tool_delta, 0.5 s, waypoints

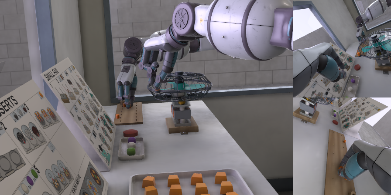R -94 356 1647, 1 100 1, -39 1 -92, 1, tips 21 42 153, 24 72 156, 9 54 90. L 13 180 1120, -22 94 27, 59 35 -73, 0, tips 21 -44 153, 24 -72 155, 8 -54 93. Base. Camera 386, -1 20 98, 100 5 0

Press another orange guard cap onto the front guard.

R500500466500500500499t500504499i500496499m500500495 L500500500t500500500m500500500 B500500500
